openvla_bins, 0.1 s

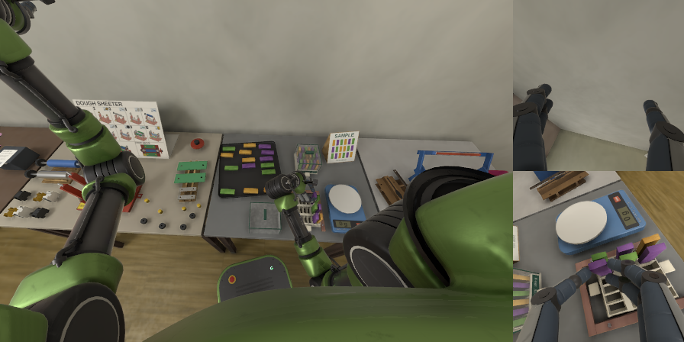R 246 102 757, 67 48 57, -26 87 -42, 21, tips 0 -19 146, 12 21 147, -12 17 146. L -499 -397 320, -39 -89 24, -22 34 91, 126, tips 0 75 145, 12 -74 147, -12 -74 147. Base. Head -14 57. Camera 781, 0 -54 -84

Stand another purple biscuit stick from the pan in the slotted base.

128 129 129 130 128 128 11 128 128 128 128 128 128 128 128 128 128 128 128 128 128 128 255 128 128 128 128 128 128 128 128 128 128 128 128 128 128
